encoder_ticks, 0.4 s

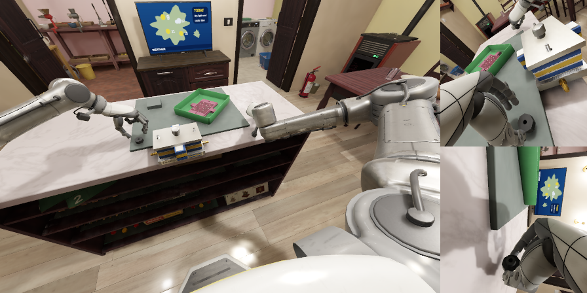R joints 68 76 -95 116 11 -71 52, 676 -432 28, 28 -73 -62, 94 33 4, 16, tips 15 29 134, 16 73 135, 7 49 68, -11 47 61. L joints 70 55 -57 95 99 -62 -22, 696 159 64, 0 0 -100, -31 95 0, 45, tips 14 -20 134, 25 -81 135, 6 -82 135, -11 -43 72. Torso joints 632. Base. Head -19 46. Camera 132 -26 472, 66 -22 -72, -32 -95 0
2827,2915,971,3370,2171,1245,2637,16,15,29,134,16,73,135,7,49,68,-11,47,61,2840,2676,1399,3124,3176,1338,1793,45,14,-20,134,25,-81,135,6,-82,135,-11,-43,72,632,0,0,2048,1836,2568

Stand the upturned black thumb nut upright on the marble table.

2816,2913,970,3366,2152,1250,2645,1,13,40,131,18,62,133,7,49,68,-11,46,61,2840,2676,1399,3124,3176,1338,1793,45,14,-20,134,25,-81,135,6,-82,135,-11,-44,71,632,0,0,2048,1837,2568
